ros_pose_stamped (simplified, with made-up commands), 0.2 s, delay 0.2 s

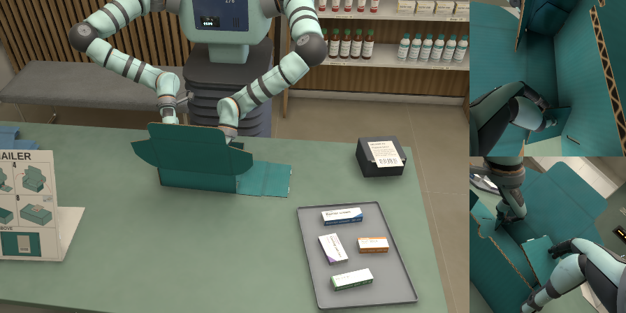R 451 -94 80, 35 14 -93, 91 19 37, 81, tips 13 -11 103, 19 91 104, 3 91 105. L 533 78 40, 35 37 -86, -73 68 -1, 0, tips 10 -33 104, 17 -42 105, 3 -42 105. Base. Camera 1462 311 967, -73 -15 -67, -17 98 -4
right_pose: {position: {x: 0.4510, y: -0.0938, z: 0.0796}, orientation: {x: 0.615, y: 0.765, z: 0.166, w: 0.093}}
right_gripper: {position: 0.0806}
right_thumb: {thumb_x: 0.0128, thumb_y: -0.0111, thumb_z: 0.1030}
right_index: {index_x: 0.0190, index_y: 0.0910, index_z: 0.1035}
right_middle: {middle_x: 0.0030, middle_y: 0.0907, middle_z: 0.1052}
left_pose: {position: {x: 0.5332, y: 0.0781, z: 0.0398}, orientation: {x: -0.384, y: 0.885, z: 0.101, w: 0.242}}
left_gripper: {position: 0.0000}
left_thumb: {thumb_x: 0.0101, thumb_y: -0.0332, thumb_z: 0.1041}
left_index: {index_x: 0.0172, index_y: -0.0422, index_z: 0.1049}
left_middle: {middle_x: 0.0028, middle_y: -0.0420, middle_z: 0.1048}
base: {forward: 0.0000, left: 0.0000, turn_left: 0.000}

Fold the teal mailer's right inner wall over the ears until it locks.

right_pose: {position: {x: 0.4536, y: -0.0854, z: 0.0667}, orientation: {x: 0.624, y: 0.767, z: 0.122, w: 0.084}}
right_gripper: {position: 0.0730}
right_thumb: {thumb_x: 0.0136, thumb_y: -0.0082, thumb_z: 0.1040}
right_index: {index_x: 0.0191, index_y: 0.0865, index_z: 0.1056}
right_middle: {middle_x: 0.0039, middle_y: 0.0887, middle_z: 0.1052}
left_pose: {position: {x: 0.5332, y: 0.0795, z: 0.0302}, orientation: {x: -0.384, y: 0.887, z: 0.102, w: 0.236}}
left_thumb: {thumb_x: 0.0177, thumb_y: -0.0693, thumb_z: 0.0822}
left_index: {index_x: 0.0155, index_y: -0.0193, index_z: 0.0910}
left_middle: {middle_x: 0.0047, middle_y: -0.0292, middle_z: 0.0977}
base: {forward: -0.0001, left: -0.0001, turn_left: 0.000}
